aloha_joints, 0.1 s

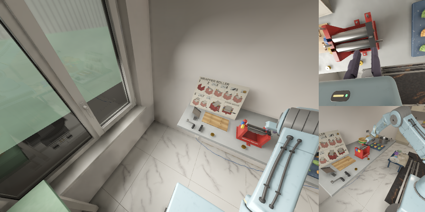R joints 7 52 -27 78 44 42 110, 725 -223 165, 47 0 -88, -1 -100 0, 27. Torso joints 576. Base. Camera 12 226 750, 64 37 -67, 50 -87 0
[0.114, 0.916, -0.463, 1.357, 0.765, 0.740, 1.921, 0.37, 0.576, 0.000, 0.000, 0.000]

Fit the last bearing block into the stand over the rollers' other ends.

[0.031, 0.833, -0.447, 1.539, 0.844, 0.613, 1.927, 0.41, 0.576, 0.000, 0.000, 0.000]
